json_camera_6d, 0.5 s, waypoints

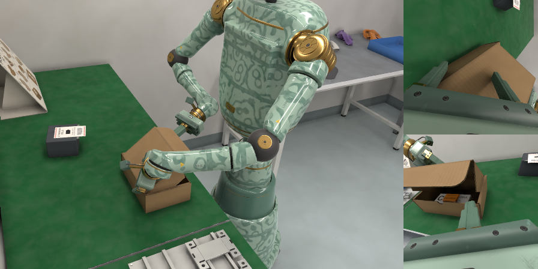R -112 11 1407, -68 59 -44, -72 -45 53, 0. L -199 134 1217, -41 25 88, 24 -90 37, 96. Base. Camera 880, 7 -84 -54
{"right": {"position": [-0.112, 0.011, 1.407], "rotation": [-0.116, -0.673, -0.730, -0.724, -0.446, 0.526], "gripper": 0.000}, "left": {"position": [-0.199, 0.134, 1.217], "rotation": [-0.880, -0.363, -0.307, 0.242, -0.898, 0.369], "gripper": 0.096}, "base": [0.000, 0.000, 0.000]}

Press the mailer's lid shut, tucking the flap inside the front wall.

{"right": {"position": [-0.059, -0.008, 1.367], "rotation": [-0.061, -0.393, -0.918, -0.973, -0.180, 0.142], "gripper": 0.000}, "left": {"position": [-0.198, 0.136, 1.218], "rotation": [-0.880, -0.367, -0.300, 0.246, -0.895, 0.373], "gripper": 0.096}, "base": [0.000, 0.000, 0.000]}
